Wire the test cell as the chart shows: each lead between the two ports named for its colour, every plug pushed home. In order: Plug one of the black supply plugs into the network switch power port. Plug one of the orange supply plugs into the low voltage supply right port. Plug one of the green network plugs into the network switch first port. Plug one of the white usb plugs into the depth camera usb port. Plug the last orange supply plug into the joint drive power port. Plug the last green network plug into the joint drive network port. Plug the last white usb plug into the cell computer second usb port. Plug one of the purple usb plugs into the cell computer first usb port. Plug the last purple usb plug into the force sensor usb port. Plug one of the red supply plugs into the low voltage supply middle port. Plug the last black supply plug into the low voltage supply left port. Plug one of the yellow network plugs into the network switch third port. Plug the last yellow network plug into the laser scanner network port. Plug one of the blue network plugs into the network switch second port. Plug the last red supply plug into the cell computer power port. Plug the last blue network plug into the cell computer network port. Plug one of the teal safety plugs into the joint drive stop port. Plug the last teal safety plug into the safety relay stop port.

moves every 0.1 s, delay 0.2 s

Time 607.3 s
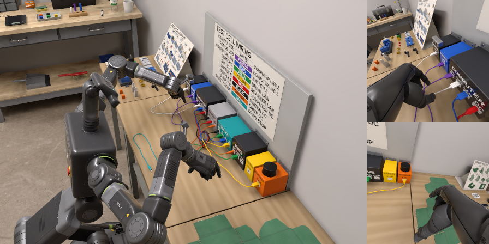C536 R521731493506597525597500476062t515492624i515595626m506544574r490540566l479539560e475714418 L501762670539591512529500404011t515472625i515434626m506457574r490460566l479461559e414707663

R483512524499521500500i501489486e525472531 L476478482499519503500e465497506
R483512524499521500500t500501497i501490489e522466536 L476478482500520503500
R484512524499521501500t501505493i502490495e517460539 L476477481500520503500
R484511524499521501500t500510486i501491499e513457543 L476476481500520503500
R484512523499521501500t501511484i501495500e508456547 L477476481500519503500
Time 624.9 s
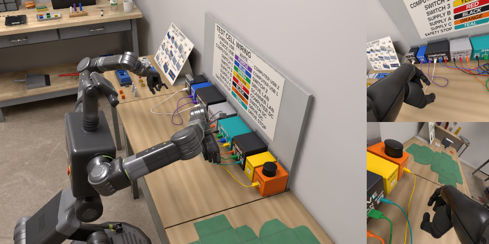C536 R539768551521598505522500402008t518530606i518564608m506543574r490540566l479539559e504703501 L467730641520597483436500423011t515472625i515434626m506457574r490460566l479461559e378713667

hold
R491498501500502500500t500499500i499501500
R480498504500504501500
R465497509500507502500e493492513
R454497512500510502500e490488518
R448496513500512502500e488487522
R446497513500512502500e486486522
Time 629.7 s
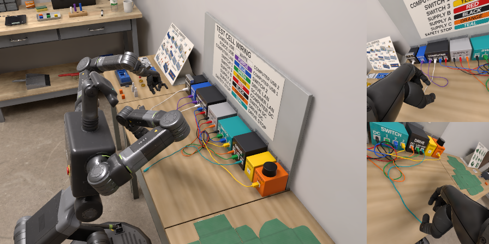C536 R466768567504599510593500464013t518527606i517567608m506543574r490540566l479539559e495698521 L467730641520597483436500423011t515472625i515434626m506457574r490460566l479461559e378712667

R500501498500480499500
R500500497500480499500e509506487
R499500497500480500500
R500501498500479500500
R500500498501479500500
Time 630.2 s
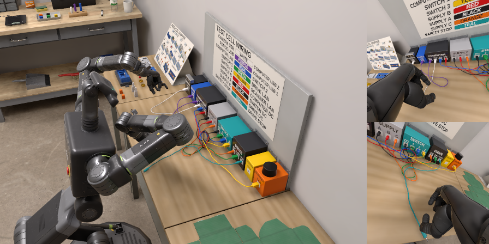C536 R466769566501599510600499498013t518527606i517567608m506543574r490540566l479539559e499700514 L467730641520597483436500423011t515472625i515434626m506457574r490460566l479461559e378713667

R500501497501480500500
R500500497500480500500
R500501498500479500500
R500501498500479500500
R499501498500480500500
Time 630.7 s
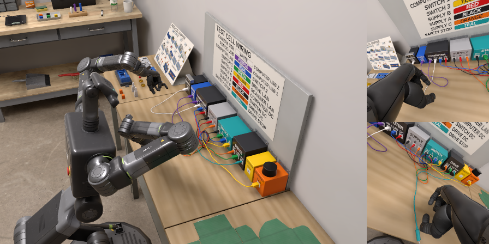C536 R466770566497599510594499533013t518527606i517567608m506543574r490540566l479539559e503701504 L467730641520597483436500423011t515472625i515434626m506457574r490460566l479461559e378713667

R499500498500480500500
R499500498501480500500
R500500497501479500500
R500501497500479500500
R500501497500480500500e503504474
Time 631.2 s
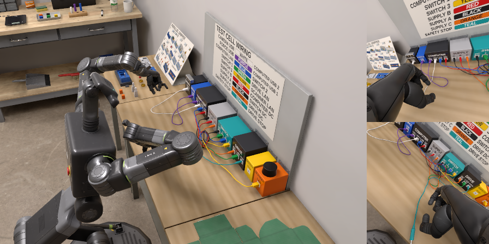C536 R466770565494599508577499564013t518527606i517567608m506543574r490540566l479539559e507705491 L467730641520597483436500423011t515472625i515434626m506457574r490460566l479461559e378713667

R499502497500480500500
R499502497500480500500
R499503496500479501500
R499503496500480501500
R499503495501480500500
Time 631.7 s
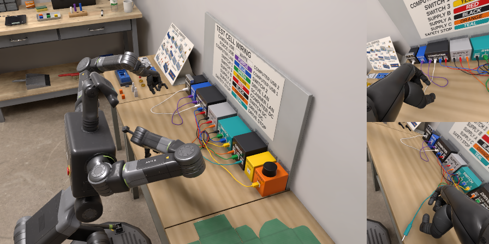C536 R465772564492600505550500587013t518527606i517567608m506543574r490540566l479539559e508708479 L467730641520597483436500423011t515472625i515434626m506457574r490460566l479461559e378713667

R499504495500480500500
R499504495500479500500
R499503496500479500500
R499503496500480500500
R499504496500480500500
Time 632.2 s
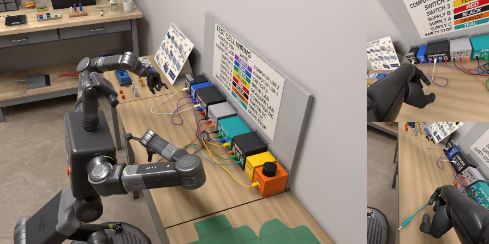C536 R465774562490599502517500599013t518527606i517567608m506543574r490540566l479539559e508711471 L467730641520597483436500423011t515472625i515434626m506457574r490460566l479461559e378713667

R498504495500479500500
R498504495500479500500e500502496
R499503495501480500500e500504497
R499502497501484500500
R499501497500488500500
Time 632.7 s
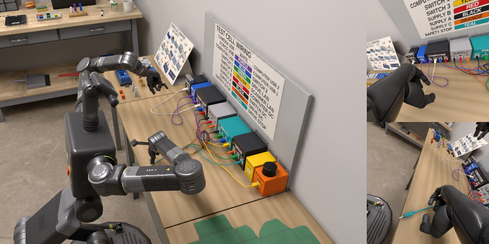C536 R465776561490599498483500598013t518527606i517567608m506543574r490540566l479539559e508712468 L467730641520597483436500423011t515472625i515434626m506457574r490460566l479461559e378713667

R499500498500494500500
hold
hold
hold
hold
